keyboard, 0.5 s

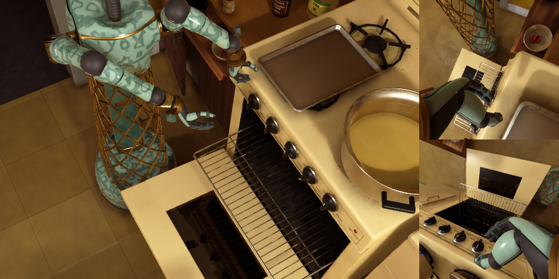R 65 1388 894, 100 4 -1, -4 100 0, 38, tips 13 14 104, 17 65 105, 4 64 105. L 201 1397 1094, 79 58 18, 57 -81 13, 30, tips 12 -18 104, 17 -61 105, 4 -61 105. Camera 2097, 4 86 51, 100 -4 0

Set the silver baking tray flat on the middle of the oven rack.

L> d24 f2 w9 z2 index 0 -1 1
